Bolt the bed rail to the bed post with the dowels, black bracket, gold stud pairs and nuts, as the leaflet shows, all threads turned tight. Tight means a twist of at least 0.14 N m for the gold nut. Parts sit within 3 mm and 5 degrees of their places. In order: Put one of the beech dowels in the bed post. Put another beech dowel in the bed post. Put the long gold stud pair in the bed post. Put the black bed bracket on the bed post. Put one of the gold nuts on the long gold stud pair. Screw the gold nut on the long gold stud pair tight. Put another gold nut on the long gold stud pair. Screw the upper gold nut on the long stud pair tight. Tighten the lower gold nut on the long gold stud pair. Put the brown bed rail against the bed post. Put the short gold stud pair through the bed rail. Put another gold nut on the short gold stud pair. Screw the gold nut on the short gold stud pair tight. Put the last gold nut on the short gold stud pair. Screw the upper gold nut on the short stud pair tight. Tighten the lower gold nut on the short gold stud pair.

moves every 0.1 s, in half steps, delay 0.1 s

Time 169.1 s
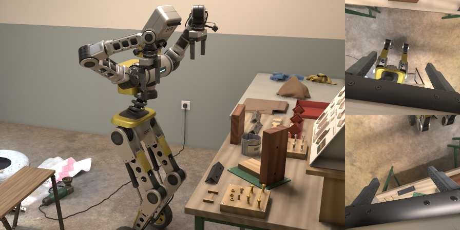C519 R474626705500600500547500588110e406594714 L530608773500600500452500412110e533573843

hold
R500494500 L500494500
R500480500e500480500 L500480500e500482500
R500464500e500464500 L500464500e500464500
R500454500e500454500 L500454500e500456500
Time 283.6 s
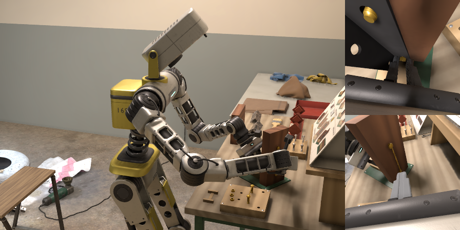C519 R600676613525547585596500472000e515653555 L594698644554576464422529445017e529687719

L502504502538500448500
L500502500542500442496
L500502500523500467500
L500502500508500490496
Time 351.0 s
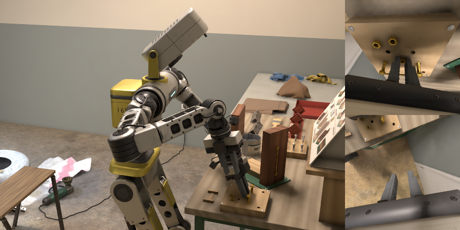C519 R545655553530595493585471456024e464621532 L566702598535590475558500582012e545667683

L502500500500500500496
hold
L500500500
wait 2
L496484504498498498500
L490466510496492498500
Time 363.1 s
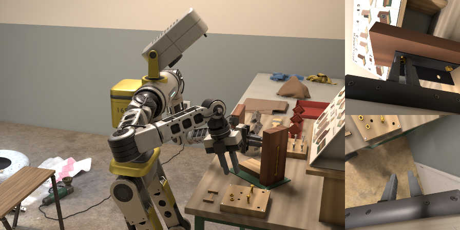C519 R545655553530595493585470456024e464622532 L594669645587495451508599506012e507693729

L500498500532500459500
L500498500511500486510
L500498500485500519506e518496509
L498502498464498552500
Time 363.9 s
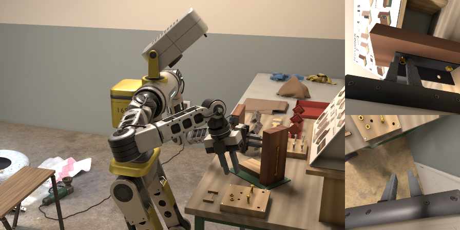C519 R545655553530595493585470456024e464622532 L593669644587504451493600495018e509693728

L504502502468500547500
L500500500489500516491
L500500500515500479500
L502502502536500448500
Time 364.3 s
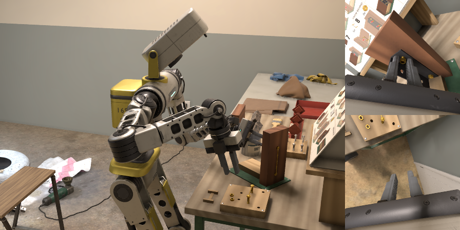C519 R545655553530595493585470456024e464622532 L594669645583521448459587471015e512693725

L502500502553502426496
L502498502562500413500
L502498502559500417496
L502496502551500430500
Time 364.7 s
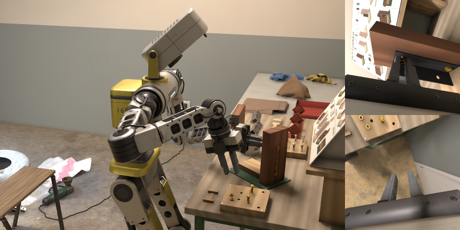C519 R545655553530595493585470456024e464622532 L594669645587496451507600505012e507693729

L500498500534500455500
L500498500515500481510
L500498500489500516506e518496511
L498500498466498547500
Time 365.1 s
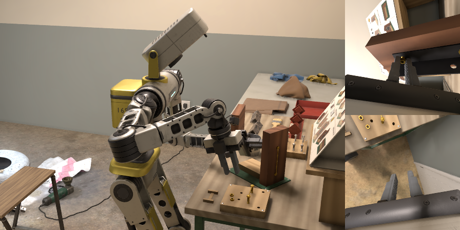C519 R545655553530595493585470456024e464622532 L594669645583480447540587529015e502694728

L496504496449498574500
L496500496440500589500
L498500498442500587500
L504504502449500574500
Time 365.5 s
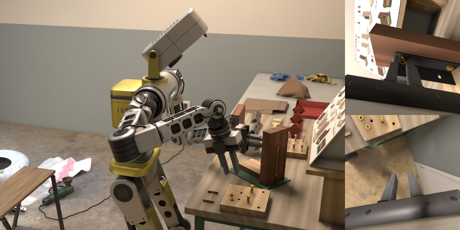C519 R545655553530595493585470456024e464622532 L593669644587503451494600496018e508693727

L504504502466500547500
L502502502487500519491
L502500502515500479500
L502498502540500442500
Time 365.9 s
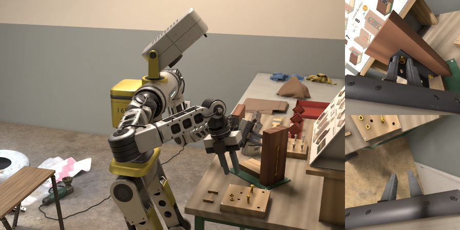C519 R545655553530595493585470456024e464622532 L594669645583521448459587471015e511693724

L500500500538502446496
L500500500519502473500
L500500500506500494496
hold
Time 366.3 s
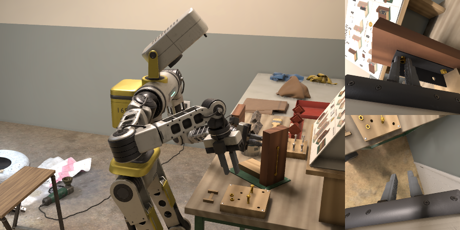C519 R545655553530595493585470456024e464622532 L594669645587506450488599492012e509693728

hold
hold
L502500500521500469500
L502498502542500440500
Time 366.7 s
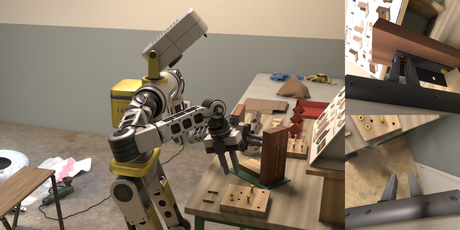C519 R545655553530595493585470456024e464622532 L594669645587505451490599494012e509693727

L502496502549500430500
L502496502547500434500
L502498500532500457500
L502498500511500486510
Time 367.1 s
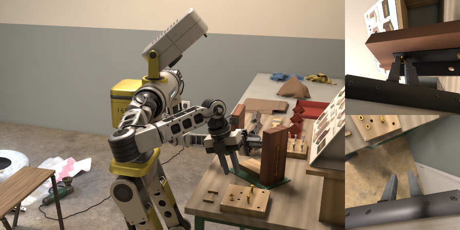C519 R545655553530595493585470456024e464622532 L594669645583481448538589527012e503694728

L500498500485500523506
L498500498462498554500
L496502496447498576500
L496500496440500589500
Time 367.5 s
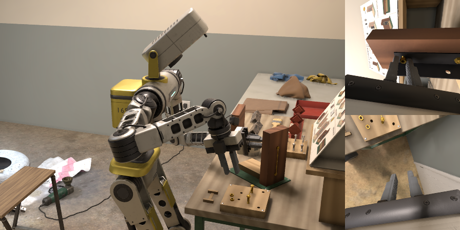C519 R545655553530595493585470456024e464622532 L594669645587492451516598511018e504694728

L500502498441502585500
L504504502451500570500
L502502502470500543500
L500500500491500512491
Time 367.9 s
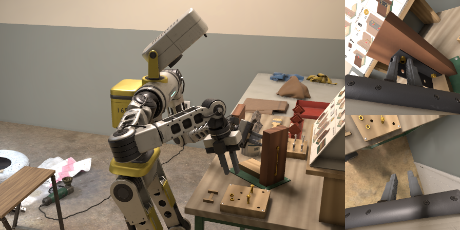C519 R545655553530595493585470456024e464622532 L594669645583520448462588473018e510693724

L502500502517500477500
L502500502538500446500
L504498502555500424500
L504498502562500411496
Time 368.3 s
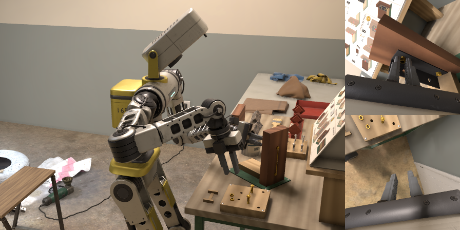C519 R545655553530595493585470456024e464622532 L594669645587508451483598488012e509693726

L504498502561500415500
L502496500551500430500
L502498500532500459500
L502498500509500488510
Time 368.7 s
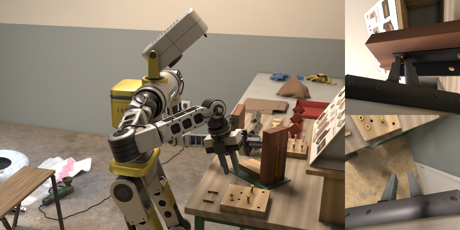C519 R545655553530595493585470456024e464622532 L594669645583481448538589527012e502694727

L500498500483498521506
L498500498462498552500
L496502496447500576500
L496502496440500591500
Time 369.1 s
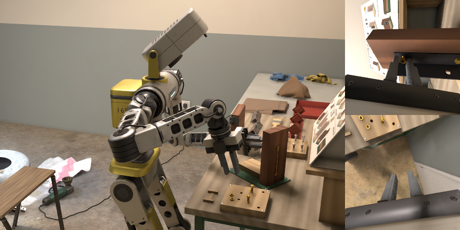C519 R545655553530595493585470456024e464622532 L594669644587491451516598511018e503694727

L500502498443502584500
L504502502453502570500
L504502502472500543500
L500500500491500514491
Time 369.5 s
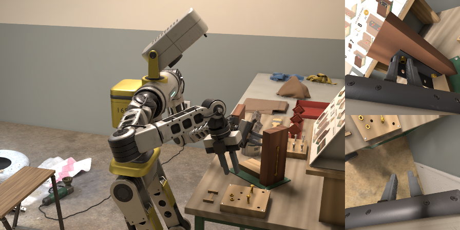C519 R545655553530595493585470456024e464622532 L594669645583520448462588473018e510693724

L500500500515500477500
L502500502538500444500
L502498502555500422500
L502498502562500411496
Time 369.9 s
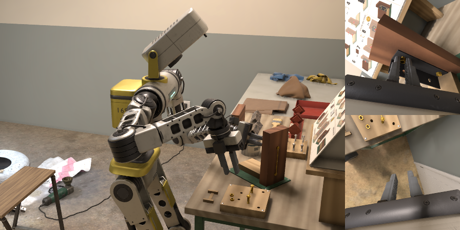C519 R545655553530595493585470456024e464622532 L594669644586508450484598488012e509693725

L502496502559500417500
L502496502549500432500
L500498500532500459500e467506477
L500498500511498488510
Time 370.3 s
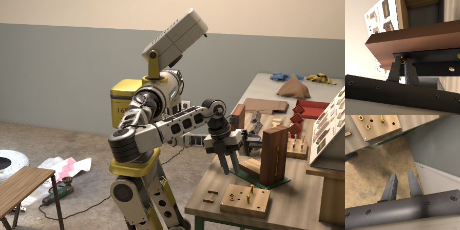C519 R545655553530595493585470456024e464622532 L594669644583480448538589527012e501694726

L500498500483498523506e523496515
L496502498462500554500
L496502498447500576500
L498502496440500589500
